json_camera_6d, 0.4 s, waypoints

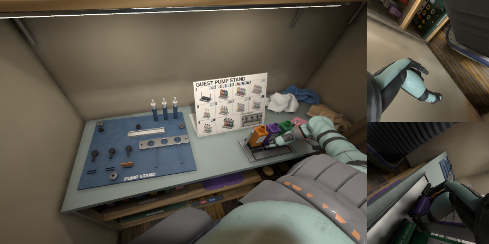R 443 119 737, -10 40 91, -97 17 -18, 34, tips 12 8 104, 13 70 106, 5 38 52. L -302 759 481, 4 96 27, 42 23 -88, 39, tips 13 -4 104, 12 -75 105, 6 -36 62. Base. Head -31 46. Camera 1483, 1 -67 -74
{"right": {"position": [0.443, 0.119, 0.737], "rotation": [0.229, 0.901, -0.367, -0.968, 0.171, -0.183], "gripper": 0.034, "thumb": [0.012, 0.008, 0.104], "index": [0.013, 0.070, 0.106], "middle": [0.005, 0.038, 0.052]}, "left": {"position": [-0.302, 0.759, 0.481], "rotation": [0.908, -0.146, 0.393, 0.418, 0.229, -0.879], "gripper": 0.039, "thumb": [0.013, -0.004, 0.104], "index": [0.012, -0.075, 0.105], "middle": [0.006, -0.036, 0.062]}, "base": [0.000, 0.000, 0.000], "head": [-0.548, 0.803]}

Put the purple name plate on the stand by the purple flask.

{"right": {"position": [0.443, 0.115, 0.732], "rotation": [0.221, 0.903, -0.369, -0.970, 0.164, -0.178], "gripper": 0.040, "thumb": [0.012, 0.003, 0.104], "index": [0.013, 0.074, 0.106], "middle": [0.005, 0.036, 0.059]}, "left": {"position": [-0.302, 0.759, 0.482], "rotation": [0.908, -0.146, 0.392, 0.417, 0.228, -0.880], "gripper": 0.039, "thumb": [0.013, -0.004, 0.104], "index": [0.012, -0.075, 0.105], "middle": [0.006, -0.036, 0.062]}, "base": [0.000, 0.000, 0.000], "head": [-0.547, 0.803]}
